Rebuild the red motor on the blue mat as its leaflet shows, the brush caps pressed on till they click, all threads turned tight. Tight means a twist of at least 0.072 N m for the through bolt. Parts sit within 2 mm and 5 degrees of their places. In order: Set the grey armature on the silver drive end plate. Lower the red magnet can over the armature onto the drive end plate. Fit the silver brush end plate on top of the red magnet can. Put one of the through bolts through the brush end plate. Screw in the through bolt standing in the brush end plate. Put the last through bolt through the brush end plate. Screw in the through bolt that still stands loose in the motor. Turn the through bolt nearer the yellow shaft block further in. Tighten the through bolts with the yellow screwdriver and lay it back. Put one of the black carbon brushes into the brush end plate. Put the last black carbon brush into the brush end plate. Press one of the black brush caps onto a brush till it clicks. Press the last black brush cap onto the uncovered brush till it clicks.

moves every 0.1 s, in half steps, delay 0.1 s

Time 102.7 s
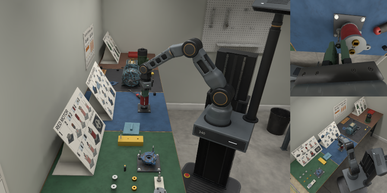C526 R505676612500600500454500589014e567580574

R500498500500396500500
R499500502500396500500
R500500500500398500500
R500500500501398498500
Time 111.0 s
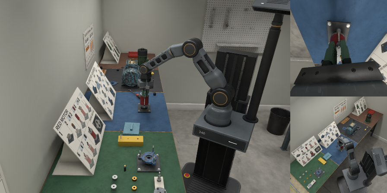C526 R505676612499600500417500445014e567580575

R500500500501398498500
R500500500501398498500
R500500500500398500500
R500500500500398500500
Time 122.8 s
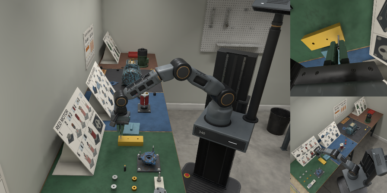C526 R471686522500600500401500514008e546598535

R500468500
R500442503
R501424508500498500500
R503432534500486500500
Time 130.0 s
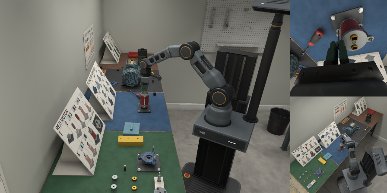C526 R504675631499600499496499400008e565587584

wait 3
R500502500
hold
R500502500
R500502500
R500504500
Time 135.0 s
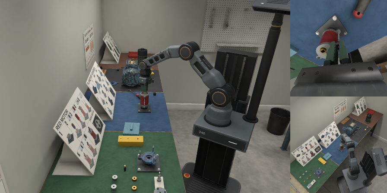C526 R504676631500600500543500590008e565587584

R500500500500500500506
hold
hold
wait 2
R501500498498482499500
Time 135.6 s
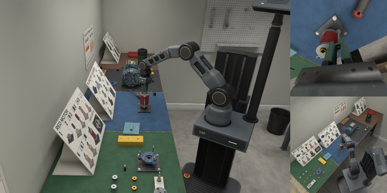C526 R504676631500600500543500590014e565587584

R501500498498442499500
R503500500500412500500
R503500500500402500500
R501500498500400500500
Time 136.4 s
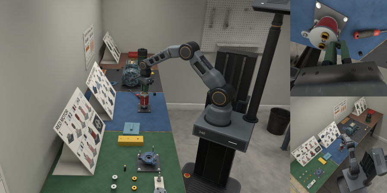C526 R505676631500600500427500568014e565587584

R500500500500400500500
R500500500501400498500
R500500500501400498500
R500500500500398500500
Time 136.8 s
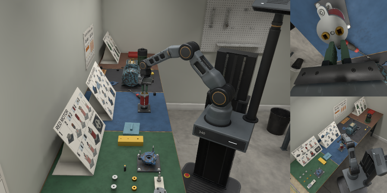C526 R505676631500600500400500498014e565587584

R500500500498398499500
R500500500500398500500
R500500500500398500500
R501500498500400500500
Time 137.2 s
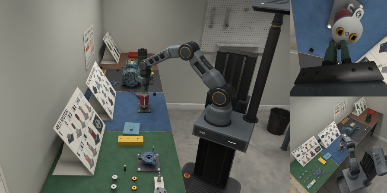C526 R505676631500600500431500428014e565587584

R500500500500400500500
R500500500500398500500
R500500500500398500500
R500500500501400498500
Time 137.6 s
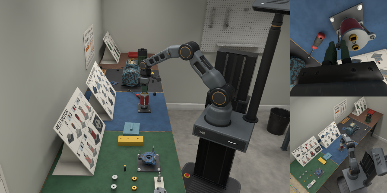C526 R505676631500600499502499400014e565587584

R500500500501398498500
R500500500500398500500
R500500500500400500500
R500500500500400500500
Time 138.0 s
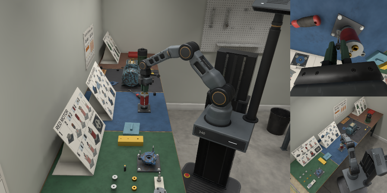C526 R505676631500600500571500430014e565587584

R500498500500398500500
R500498500500398500500
R501500498500398500500
R501500498500414500500
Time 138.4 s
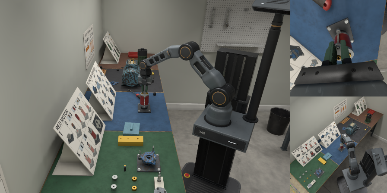C526 R505676631500600500599500510014e565587584

R500500500500456500500
R500500500500488500500
hold
R500500500500500500486
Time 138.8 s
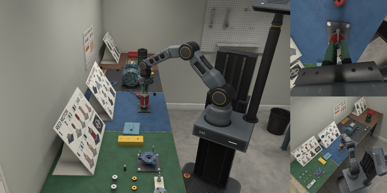C526 R505676631500600500595500530014e565587584

hold
hold
hold
hold
hold
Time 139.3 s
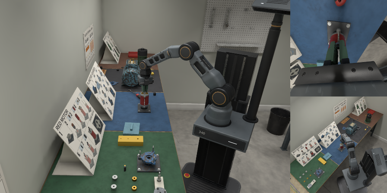C526 R504676630500600500595500530008e565587584

R503500500500516500500
R503500500500556500500
R503500500500590500500
R503500500500602500500
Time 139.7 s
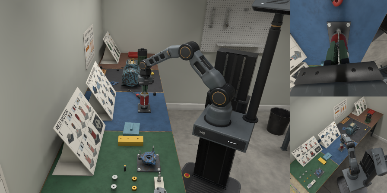C526 R504676630500600500600500492008e565587584

R503500500498602499500
R503500500498602499500
R503500500500602500500
R504500501500602500500
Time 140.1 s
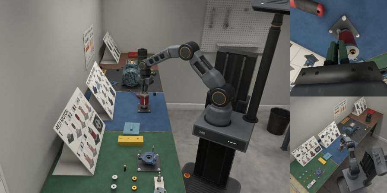C526 R504676631500600500573500431008e565587584

R506500500498602499500
R506500500498602499500
R506500500498602499500
R504500498498602499500
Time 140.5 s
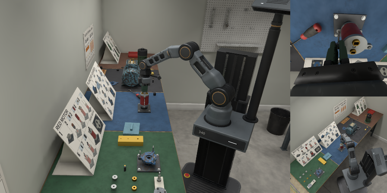C526 R504676631500600500505500400008e565587584

R504500498498604499500
R504500498498604499500
R504500498498602499500
R505500497500602500500
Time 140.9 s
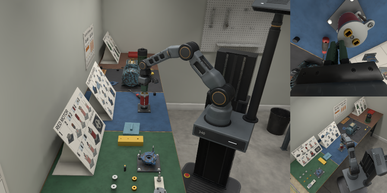C526 R504676631500600500433500426008e565588584

R505498497500604500500
R505498497498602499500
R503498497498602499500
R503498497498602499500
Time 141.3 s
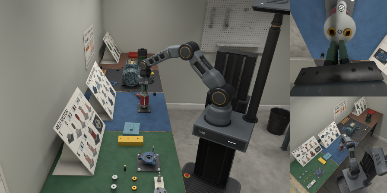C526 R504676631500600500400500494008e565587584

R503498497500602500500
R503498497500602500500
R503498497499602502500
R503498497499602502500
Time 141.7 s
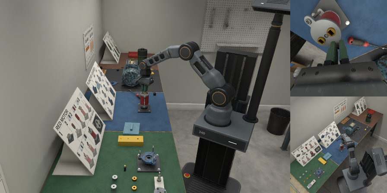C526 R505676631500600500424500566008e565587584

R503498497500604500500
R501498498500604500500
R500498497500602500500
R501498498500602500500
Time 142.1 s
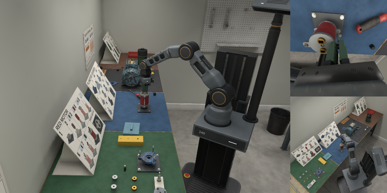C526 R505676631500600500493500600008e565587584

R501498498500584500500
R501498498500544500500
hold
hold
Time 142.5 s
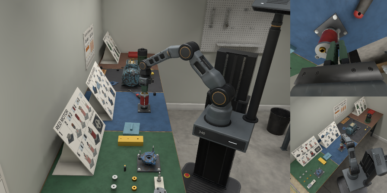C526 R505676631500600500541500591008e565587584

R501498498500500500510
R501498498500500500506
hold
hold
hold
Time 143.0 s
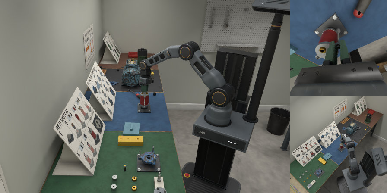C526 R505676631500600500541500591014e565587584

hold
R500500500500496500500
R500500500500464500500
R500500500500424500500
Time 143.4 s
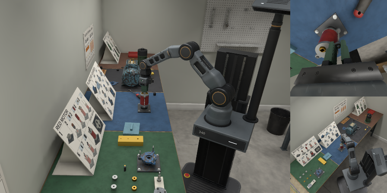C526 R505676631500600500522500597014e565587584

R500500500500404500500
R500500500500400500500
R500500500500400500500
R500500500500400500500
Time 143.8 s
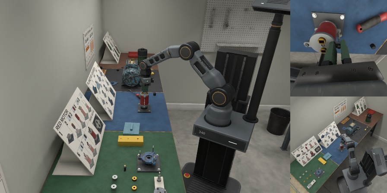C526 R505676631500600500457500590014e565587584

R500500500500400500500
R500498500500398500500
R500498500500398500500
R500500500500400500500
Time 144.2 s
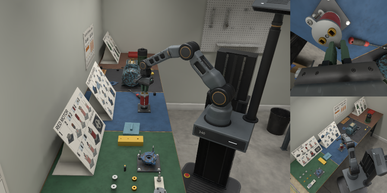C526 R505676631500600500403500525014e565587584

R500500500501400498500
R500500500501398498500
R500500500500398500500
R500500500498400499500
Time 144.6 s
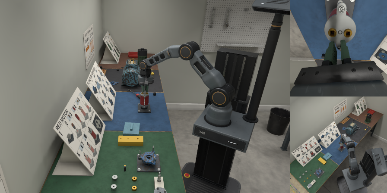C526 R505676631500600500413500450014e565587584

R500500500498400499500
R500500500500398500500
R500500500500400500500
R500500500500400500500
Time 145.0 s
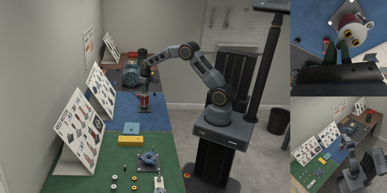C526 R505676631500600499464500407014e565587584

R500500500500398500500
R500500500500398500500
R500500500500400500500
R500500500500400500500
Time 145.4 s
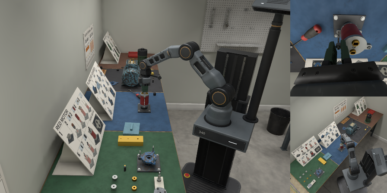C526 R505676631500600499548499412014e565587584

R500498500500398500500
R500498500500400500500
R500500500500400500500
R501500498500398500500
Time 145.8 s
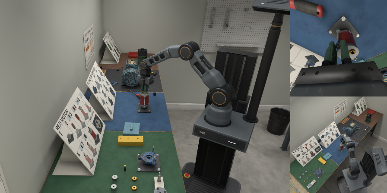C526 R505676631500600499593499462014e565587584

R501500498502398501500
R500500500502402501500
R500500500500434500500
hold
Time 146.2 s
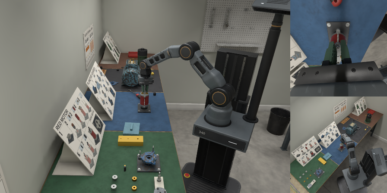C526 R505676631500600500596500528014e565587584

R500500500500496500500
R500500500500500500486
hold
hold
hold
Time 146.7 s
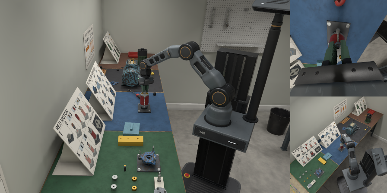C526 R505676631500600500596500530014e565587584

hold
hold
R502500501500502500500
R502500501500534500500
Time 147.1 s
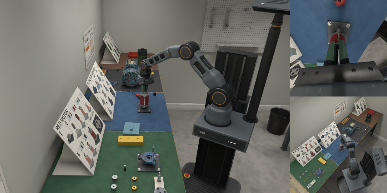C526 R504676630500600500596500529008e565587584

R502500501500576500500
R503500500500598500500
R503500500500602500500
R503500500498602499500
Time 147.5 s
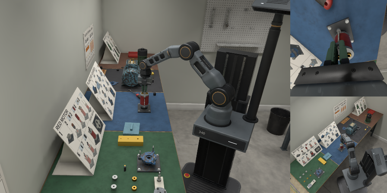C526 R504676630499600500593500464008e565587584

R503500500498602499500
R503500500500602500500
R504500501500602500500
R506500500498602499500
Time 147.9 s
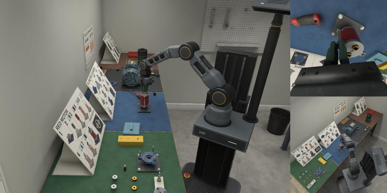C526 R504676631499600500542500409008e565587584

R506500500498602499500
R506500500498602499500
R504500498498602499500
R504500498498602499500
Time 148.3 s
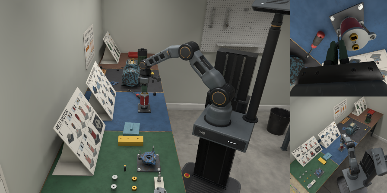C526 R504676631500600500466500406008e565587584

R505500497498602499500
R505500497498602499500
R505500497498604499500
R505498497498604499500
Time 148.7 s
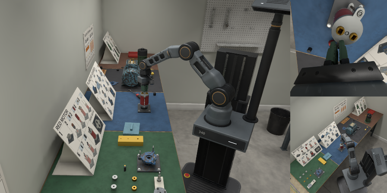C526 R504676631500600500406500466008e565587584

R504498495498602499500
R503498497500602500500
R503498497500602500500
R503498497499602502500
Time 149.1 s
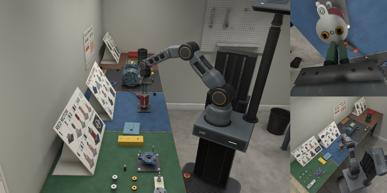C526 R504676631500600500406500533008e565587584

R503498497499602502500
R503498497500602500500
R503498497500602500500
R500498497500602500500
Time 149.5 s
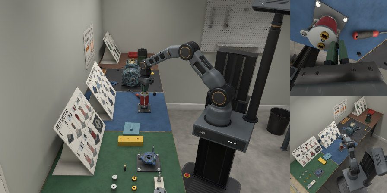C526 R505676631500600500455500589008e565587584

R500498497500602500500
R500498497499602502500
R501498498499600502500
R501498498500566500500
